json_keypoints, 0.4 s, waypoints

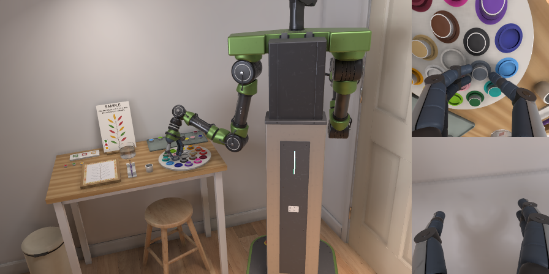R 618 -221 1156, 99 0 -13, 13 0 99, 126, tips 0 -75 146, 12 74 147, -12 74 147. L 120 634 842, 2 -1 -100, -86 50 -2, 30, tips 0 24 145, 12 -22 146, -12 -23 147. Base. Camera -1658 30 1746, 89 21 -40, 20 -98 -7
{"right": {"points": [499.2, -220.8, 1170.9, 609.1, -221.0, 1083.4, 627.4, -221.2, 1228.4], "thumb": [0.0, -75.0, 145.5], "index": [11.5, 73.7, 146.7], "middle": [-11.5, 73.7, 146.7]}, "left": {"points": [118.3, 634.7, 962.3, 99.0, 646.0, 841.8, 141.8, 621.1, 842.8], "thumb": [0.0, 23.7, 145.2], "index": [11.5, -22.4, 146.2], "middle": [-11.5, -23.5, 146.7]}, "base": [0.0, 0.0, 0.000]}

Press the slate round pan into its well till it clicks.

{"right": {"points": [498.9, -220.5, 1171.1, 608.9, -220.7, 1083.6, 627.1, -221.1, 1228.6], "thumb": [0.0, -74.8, 145.6], "index": [11.5, 73.6, 146.8], "middle": [-11.5, 73.6, 146.8]}, "left": {"points": [134.4, 627.1, 968.7, 120.7, 634.5, 846.9, 165.4, 608.5, 851.4], "thumb": [0.0, 24.5, 145.2], "index": [11.5, -23.9, 146.1], "middle": [-11.5, -23.9, 146.6]}, "base": [0.2, 0.0, 0.000]}
